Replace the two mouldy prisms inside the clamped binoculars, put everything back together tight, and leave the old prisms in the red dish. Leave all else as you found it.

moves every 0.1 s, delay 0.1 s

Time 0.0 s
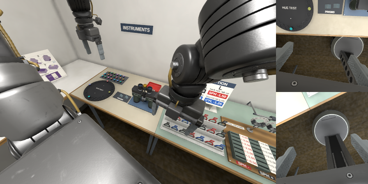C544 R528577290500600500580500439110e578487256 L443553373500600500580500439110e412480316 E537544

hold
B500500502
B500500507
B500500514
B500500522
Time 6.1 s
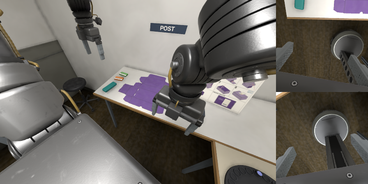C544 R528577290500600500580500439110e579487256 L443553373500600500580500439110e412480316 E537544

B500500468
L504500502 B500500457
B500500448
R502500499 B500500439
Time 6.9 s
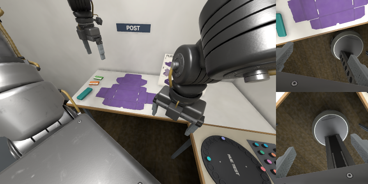C544 R528577290500600500580500439110e579487256 L444553373500600500580500439110e413480317 E537544

R501500500 B500500416
B500500415
B500500417
B500500422
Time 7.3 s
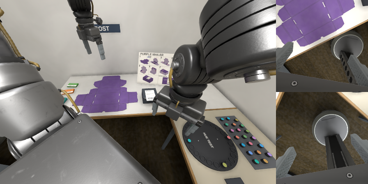C544 R528577290500600500580500439110e579487255 L444553373500600500580500439110e412480317 E537544

B500500427
B500500433
B500500441
B500500450
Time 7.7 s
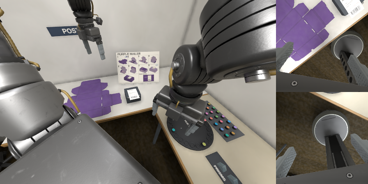C544 R528577290500600500580500439110e579487255 L444553373500600500580500439110e412480317 E537544

L499500499 B500500460
R499500500 B500500470
L498500499 B500500481
L498500500
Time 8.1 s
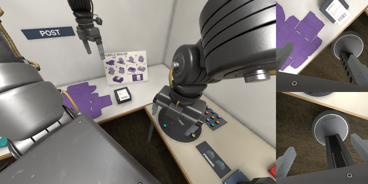C544 R528577290500600500580500439110e578487256 L443553373499600500580501439110e412480317 E537544

L497500500
L498500500
R499500500
hold
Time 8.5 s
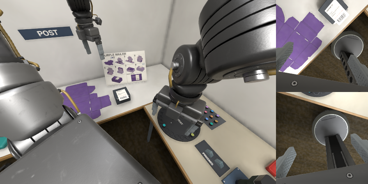C544 R528577290500600500580500439110e579487256 L443553373500600500580500439110e412480316 E537544

hold
hold
hold
R504500498500523500500
R509501495500546500460
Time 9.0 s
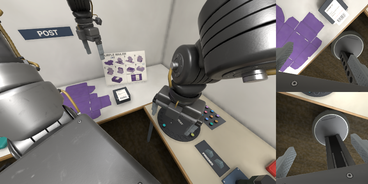C544 R528577290500600500578500438110e579487256 L443553373500600500580500439110e412480316 E537544

R517501491500557500460
R524502486500558500460
R531502482500559500460e533505488
R537503479500558500460e536504483
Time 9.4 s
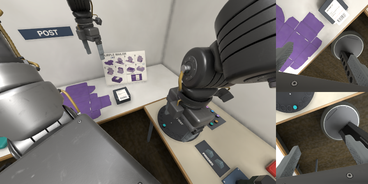C544 R535578286500600500511500401076e590490254 L443553373500600500580500439110e412480316 E537544

R542503476500557500471e541505477
R546504473500557500500e544507472
R549504472499555500500e544507467
R550504471499553500500e542507463
